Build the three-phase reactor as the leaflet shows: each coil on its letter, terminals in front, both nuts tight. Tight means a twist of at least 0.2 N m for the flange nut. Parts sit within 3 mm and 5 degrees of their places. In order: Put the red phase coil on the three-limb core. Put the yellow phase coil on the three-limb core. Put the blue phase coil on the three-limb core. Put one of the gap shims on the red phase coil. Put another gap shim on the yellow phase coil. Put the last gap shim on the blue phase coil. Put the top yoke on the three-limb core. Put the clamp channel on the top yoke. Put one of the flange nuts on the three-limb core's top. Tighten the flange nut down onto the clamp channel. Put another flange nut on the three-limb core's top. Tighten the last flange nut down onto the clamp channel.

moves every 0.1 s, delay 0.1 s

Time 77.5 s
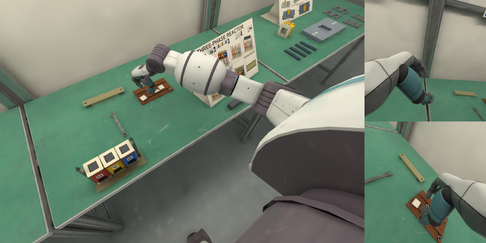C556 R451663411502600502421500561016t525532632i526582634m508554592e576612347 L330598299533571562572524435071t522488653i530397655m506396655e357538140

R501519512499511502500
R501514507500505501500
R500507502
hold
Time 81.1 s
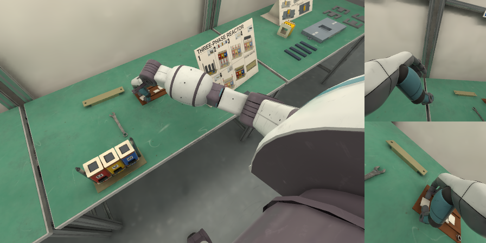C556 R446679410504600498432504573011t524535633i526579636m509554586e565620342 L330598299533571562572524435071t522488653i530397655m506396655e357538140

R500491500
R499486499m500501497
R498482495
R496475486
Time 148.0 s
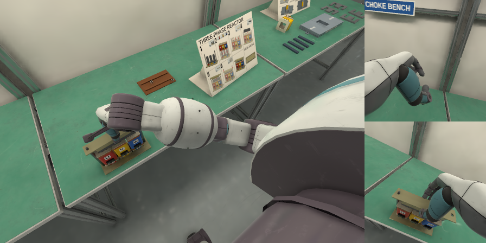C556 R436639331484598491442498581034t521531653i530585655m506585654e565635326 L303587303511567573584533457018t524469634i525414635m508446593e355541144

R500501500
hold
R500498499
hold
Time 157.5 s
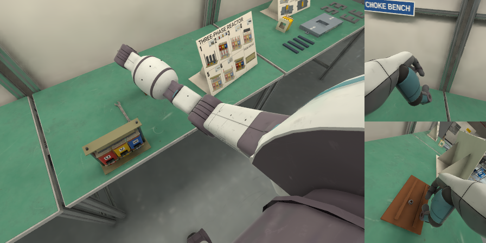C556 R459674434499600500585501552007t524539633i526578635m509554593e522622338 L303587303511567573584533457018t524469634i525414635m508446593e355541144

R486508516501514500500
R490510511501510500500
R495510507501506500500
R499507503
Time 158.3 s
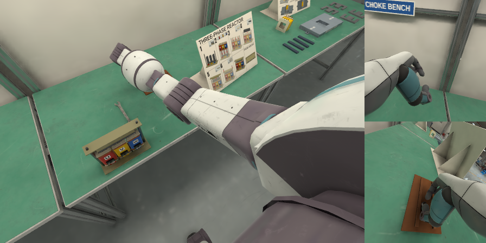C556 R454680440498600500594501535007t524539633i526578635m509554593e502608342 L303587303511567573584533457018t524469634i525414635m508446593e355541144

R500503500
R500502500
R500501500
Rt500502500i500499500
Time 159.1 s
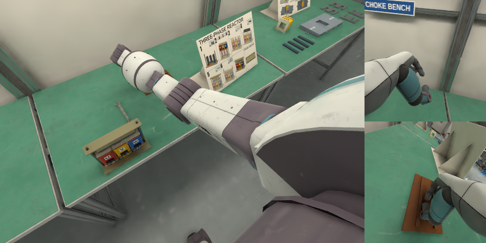C556 R454682440498600501594501535001t524543633i527574635m509554593e502608342 L303587303511567573584533457018t524469634i525414635m508446593e355541144

Ri500495500
Rt500503500i500498500
R500501500t500500499i500498499
Rt501502498i501497497m500500497
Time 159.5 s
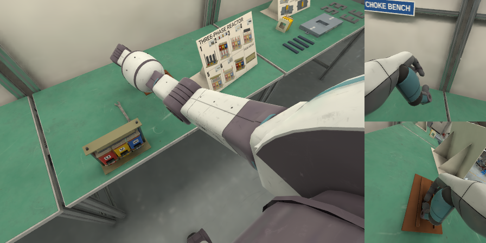C556 R454681440498600501594501535000t524544634i527571636m509554593e502608342 L303587303511567573584533457018t524469634i525414635m508446593e355541144

Rt501504497i501495497m500499496
hold
Rt501506498i501495498m500500496
Rm500500496
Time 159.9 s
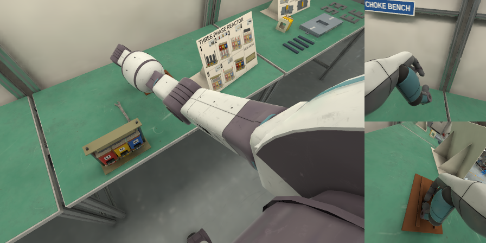C556 R454682440498600501594501535000t524543633i527571635m509553589e502608342 L303587303511567573584533457018t524469634i525414635m508446593e355541144

Rm500500496
Rm500500496
hold
R500497500m500500496
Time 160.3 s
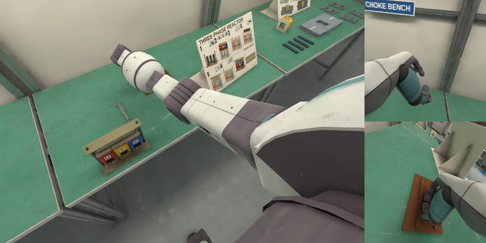C556 R454682440498600501594501535000t524543633i528571636m509554584e502608342 L303587303511567573584533457018t524469634i525414635m508446593e355541144

R500492500
R500486499m500501497
R500481497500499500500
R500476490500495500500e522514499
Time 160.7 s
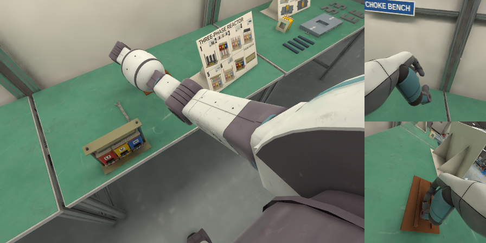C556 R454677440498600501594501535000t524543633i528571636m509554580e503609342 L303587303511567573584533457018t524469634i525414635m508446593e355541144

R500471482500490500500m500501498e532522495
R500470474499482500500
R500471469499475500500
R501476466499470500500
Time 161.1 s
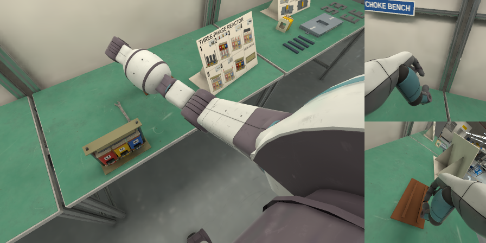C556 R454664431498600501584501554000t524543633i528571636m509556578e516618340 L303587303511567573584533457018t524469634i525414635m508446593e355541144

R500479466499468500500
R499481466499467500500e550511497
R499482466499467500500
R500482466499467500500
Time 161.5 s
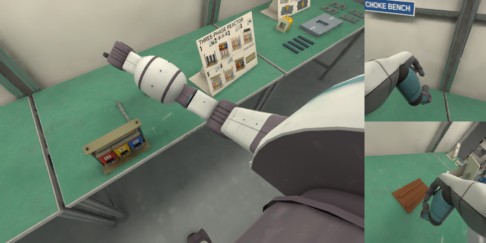C556 R454655416499600501550499587000t525543633i528571636m509556578e538626337 L303587303511567573584533457018t524469634i525414635m508446593e355541144

R500483465498467500500
R500483465498466500500e544496501
R500484465499466501500e544493502
R500485465499467501500e541491503
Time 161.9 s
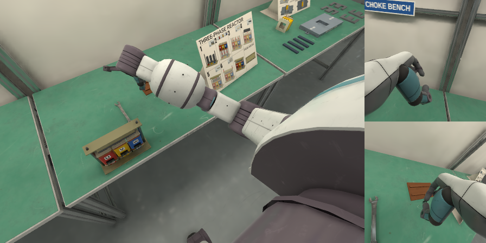C556 R454647401500600501502499600000t525544633i528571636m509556578e557627337 L303587303511567573584533457018t524469634i525414635m508446593e355541144

R500486464498467501500
R499484465499467501500
R499485465499467501500
R500486464498467500500
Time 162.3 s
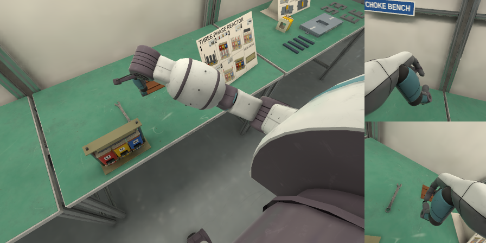C556 R454640385499600501454498589000t525544633i528571636m509556578e574622339 L303587303511567573584533457018t524469634i525414635m508446593e355541144

R500486464498466500500
R499487464499466501500
R499488464498467501500
R499490461498469501500
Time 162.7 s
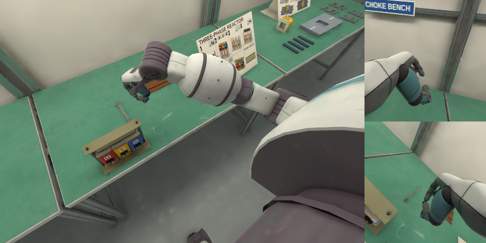C556 R455635369500600502417499556000t525544633i528571636m509556578e585615341 L303587303511567573584533457018t524469634i525414635m508446593e355541144

R499491459498471501500
R499496460498477501500
R499501464499484501500
R499509474499491500500
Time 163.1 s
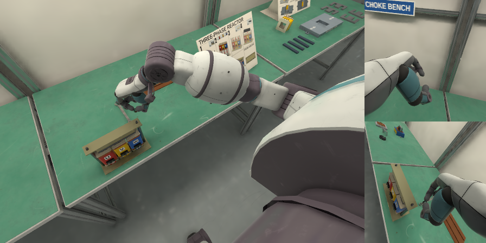C556 R455632352499600501402499521000t525544633i528571636m509556578e590610344 L303587303511567573584533457018t524469634i525414635m508446593e355541144

R499513486499496500500
R499511495
hold
R500500500499500500500
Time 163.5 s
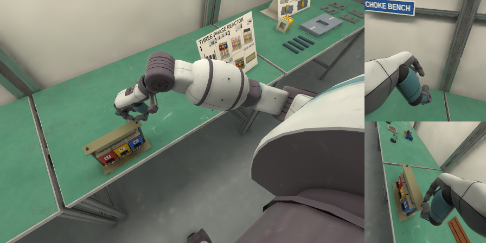C556 R455636346499600501401499515000t525544633i528571636m509556578e591612342 L303587303511567573584533457018t524469634i525414635m508446593e355541144

hold
hold
R500502500
R500505500
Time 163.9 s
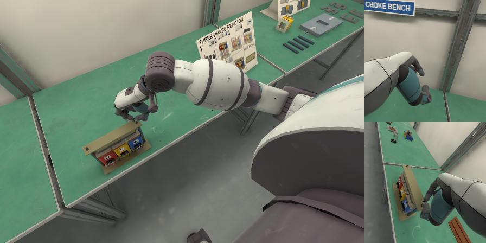C556 R455636346499600500401499515000t525544633i528571636m509556578e591612342 L303587303511567573584533457018t524469634i525414635m508446593e355541144

R501506500
R501505500
R500504500
R499503500
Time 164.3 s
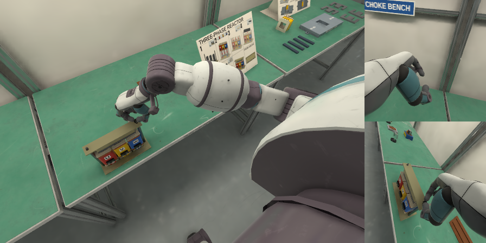C556 R455639346499600500401499515000t525544633i528571636m509556578e591612341 L303587303511567573584533457018t524469634i525414635m508446593e355541144

R500500500
hold
hold
hold
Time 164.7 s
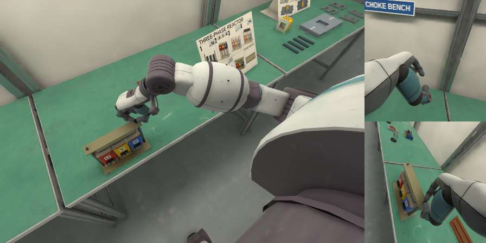C556 R455639346499600500401499515000t525543633i528571636m509556578e592612341 L303587303511567573584533457018t524469634i525414635m508446593e355541144

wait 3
R499501501
hold
R499501500
hold
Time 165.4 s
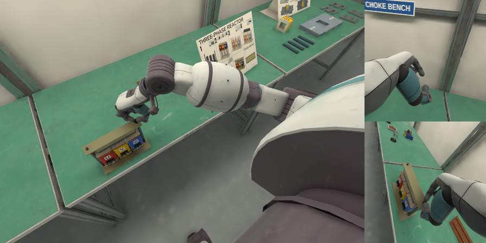C556 R455639346499600500401499515000t525544633i528571636m509556578e591613341 L303587303511567573584533457018t524469634i525414635m508446593e355541144

hold
R500501499
hold
R501501500
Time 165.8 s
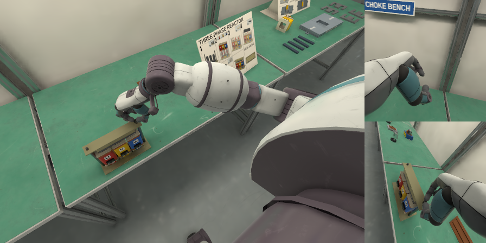C556 R454639346499600500401499515000t524544633i528571636m509556578e591613341 L303587303511567573584533457018t524469634i525414635m508446593e355541144

Rt500503499i500496499
hold
R500500501t499500502i499500502m500499515
Rt499502502i500500502
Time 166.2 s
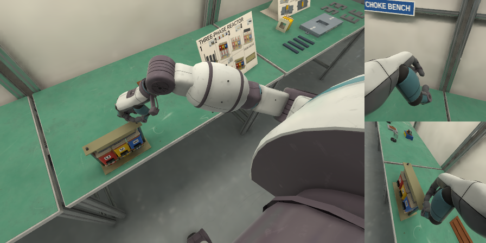C556 R455639346499600500401499515000t525548631i528565634m509556578e591613341 L303587303511567573584533457018t524469634i525414635m508446593e355541144

Rt499503501
Rt500500499i500499500
Rt500502499i500497499m500500499
R500501500m500499496
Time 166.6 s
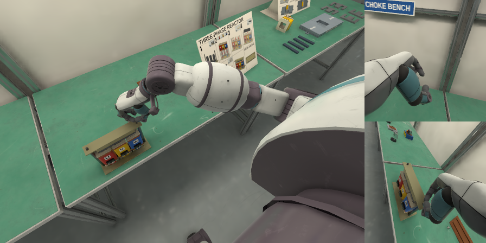C556 R455639346499600500401499515000t524549633i528566636m509555593e591613341 L303587303511567573584533457018t524469634i525414635m508446593e355541144

R500502499t501503499i501496498
Rt501502499i501498499m500500496
R500500500500501500500m500500497
Rt500502499i500498499m500500497
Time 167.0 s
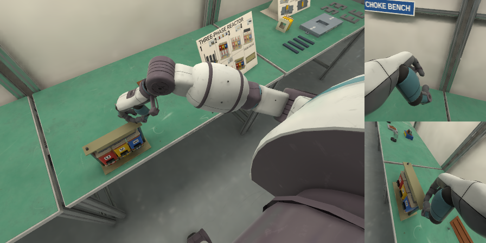C556 R455640346499600500401499515000t524549633i528565636m509554589e592613341 L303587303511567573584533457018t524469634i525414635m508446593e355541144

Rm500500498
R500499500
R500495500t500498499i500502499m500500501
R500489500t500493500i499509500m500500503
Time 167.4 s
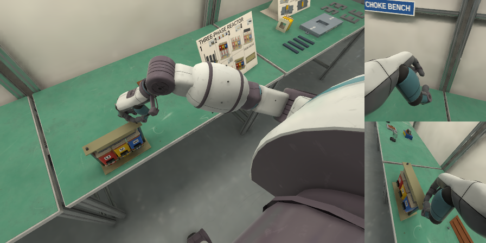C556 R455639346499600500401499516000t524549633i528565636m509554586e591613341 L303587303511567573584533457018t524469634i525414635m508446593e355541144

R500483501t500490501i499513500m500502505
R501481505t500491500i498511500
R504485519500502499500t500495500i499506500m500500504
R507492536500505500500
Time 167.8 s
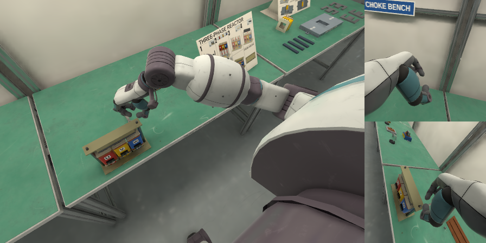C556 R455632348499600500401499516007t524539633i526577635m509556591e591611343 L303587303511567573584533457018t524469634i525414635m508446593e355541144

R509504548500510500500
R511516552500514500500
R511523553500517500500
R511527554500519500500i500499500
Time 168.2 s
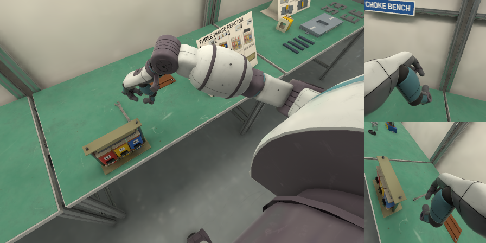C556 R459635369500600500405500532008t524538633i526578635m509554593e593608344 L303587303511567573584533457018t524469634i525414635m508446593e355541144

R510529554501519500500
R510531553502519500500
R510532552502519500500
R511533552501519500500
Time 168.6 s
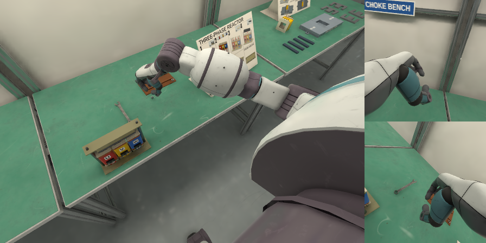C556 R463648392499600499418500558007t524538633i526577635m509554593e593611342 L303587303511567573584533457018t524469634i525414635m508446593e355541144

R510534550501518500500
R509535546502517500500
R508535539502513500500
R506534532502509500500
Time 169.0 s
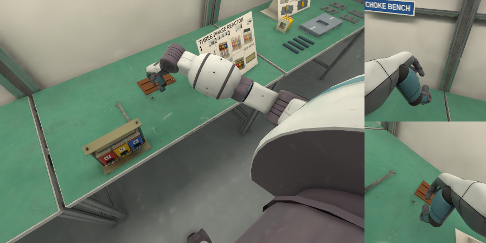C556 R467662413499600499436500577007t524538633i526577635m509554593e587616340 L303587303511567573584533457018t524469634i525414635m508446593e355541144

R504528521502505500500
R502522510
R500512503502501500500
hold
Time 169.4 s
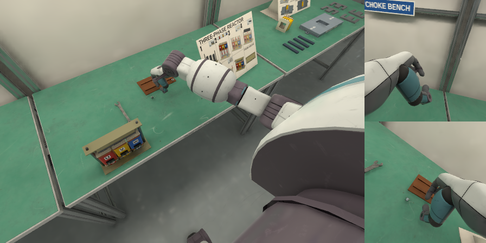C556 R469673421499600499441500581007t524538633i526577635m509554593e582619338 L303587303511567573584533457018t524469634i525414635m508446593e355541144

hold
R500500500500500500500
hold
R499500500500499500500i500501500
R496500497500494500500
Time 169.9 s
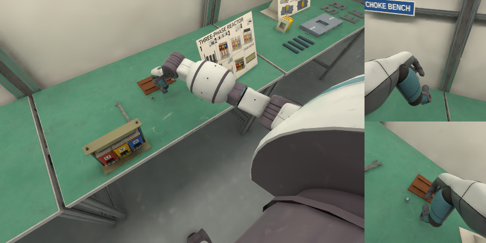C556 R468673421499600500441499581007t524538633i526577635m509554593e582620338 L303587303511567573584533457018t524469634i525414635m508446593e355541144

R493500494500488500500
R492501494500480500500
R491501494500473500500
R492501495500469500500
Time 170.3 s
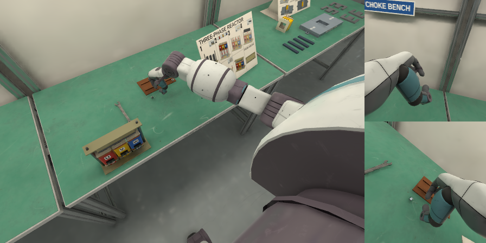C556 R466674419499600501428499569008t524538633i526578635m509554593e582617340 L303587303511567573584533457018t524469634i525414635m508446593e355541144

R492500495499467501500
R492501494499466501500
R491502494499466501500
R491502494499466500500
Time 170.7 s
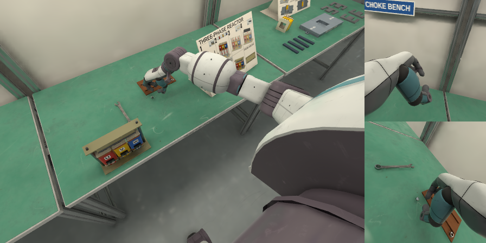C556 R462674417499600501404499528008t524538633i526578635m509554593e580611347 L303587303511567573584533457018t524469634i525414635m508446593e355541144

R491502494499466500500
R491504494499466500500
R491505495499467500500
R492505496499472499500
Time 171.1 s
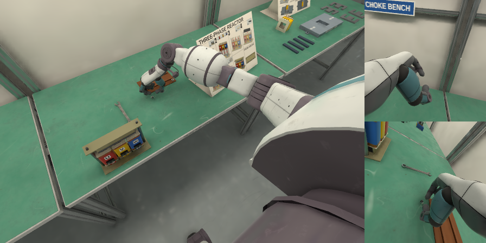C556 R459675414498600501403499477008t524538633i526578635m509554593e569609352 L303587303511567573584533457018t524469634i525414635m508446593e355541144

R494506496499478499500
R497508497499486499500
R499509498499493499500
R499507499
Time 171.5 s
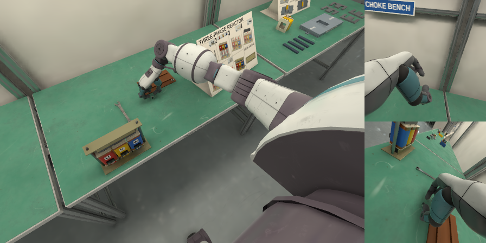C556 R456678412498600501415499447008t524538633i526578635m509554593e557607354 L303587303511567573584533457018t524469634i525414635m508446593e355541144

R499505500500499500500
R500504500
R500504500
R500503500
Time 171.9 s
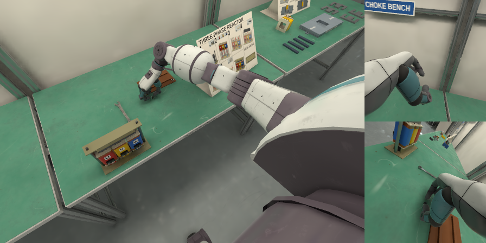C556 R456681412498600500417499444008t524538633i526578635m509554593e554608354 L303587303511567573584533457018t524469634i525414635m508446593e355541144

R500503500t500502500i500498500
Rt500505500i500495500
hold
Ri501495500
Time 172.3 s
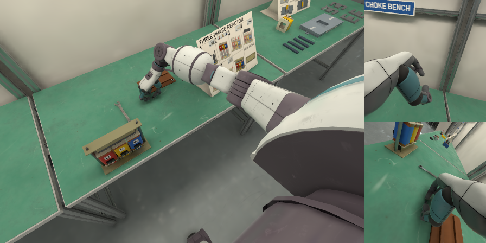C556 R456682412499600500417499444005t524540633i526577635m509554593e554608354 L303587303511567573584533457018t524469634i525414635m508446593e355541144

Rt500502500i501495500
Rt500502500i501495500
Rt500499500i500499499
Rt500502498i500497497m500500497
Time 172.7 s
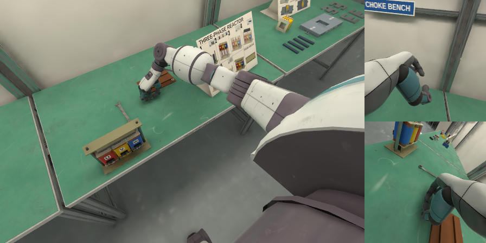C556 R456682412498600500417499444000t524543633i527572636m509554593e554608354 L303587303511567573584533457018t524469634i525414635m508446593e355541144

Rt501504497i501495496m500499496
hold
Rt501506498m500500496
Rm500500496
